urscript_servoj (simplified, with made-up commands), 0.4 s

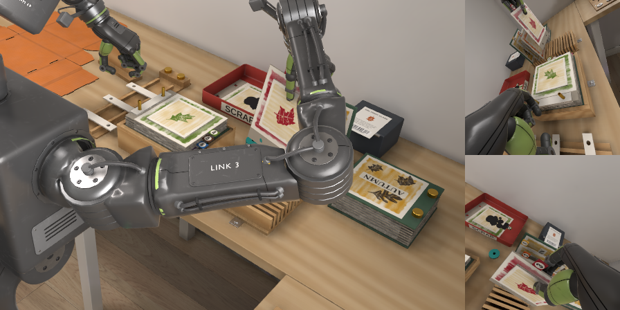R joints 113 57 -89 98 87 -85 51, 511 -269 1027, -11 12 -99, 98 -12 -13, 2, tips 15 38 124, 23 55 125, 7 55 125, -10 42 56, -22 42 51. L joints 115 55 -110 111 113 -50 -17, 448 148 924, 1 0 -100, -42 91 -1, 18, tips 17 -24 106, 17 -70 107, 7 -44 74, -10 -41 66, -21 -39 60. Torso joints 301. Base. Camera -381 -716 1632, 66 43 -62, 59 -80 7
right: servoj([1.9764, 0.9911, -1.5505, 1.7132, 1.5136, -1.4799, 0.8912])
right: rq_move(251)
right: set_thumb([0.015, 0.038, 0.124])
right: set_index([0.023, 0.055, 0.125])
right: set_middle([0.007, 0.055, 0.125])
right: set_ring([-0.010, 0.042, 0.056])
right: set_little([-0.022, 0.042, 0.051])
left: servoj([2.0063, 0.9680, -1.9187, 1.9330, 1.9725, -0.8666, -0.2921])
left: rq_move(207)
left: set_thumb([0.017, -0.024, 0.106])
left: set_index([0.017, -0.070, 0.107])
left: set_middle([0.007, -0.044, 0.074])
left: set_ring([-0.010, -0.041, 0.066])
left: set_little([-0.021, -0.039, 0.060])
set_torso([0.301])
set_base([0.000, 0.000, 0.0000])

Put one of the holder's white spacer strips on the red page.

right: servoj([2.0045, 0.8174, -1.4911, 1.4676, 1.7644, -1.6689, 1.2287])
right: rq_move(255)
right: set_thumb([0.016, 0.053, 0.119])
right: set_index([0.022, 0.048, 0.123])
right: set_middle([0.006, 0.047, 0.121])
right: set_ring([-0.011, 0.042, 0.057])
right: set_little([-0.021, 0.041, 0.051])
left: servoj([2.1187, 1.1261, -2.0818, 2.2153, 1.4363, -0.8434, 0.5257])
left: rq_move(206)
left: set_thumb([0.017, -0.023, 0.107])
set_base([0.000, 0.000, -0.0001])
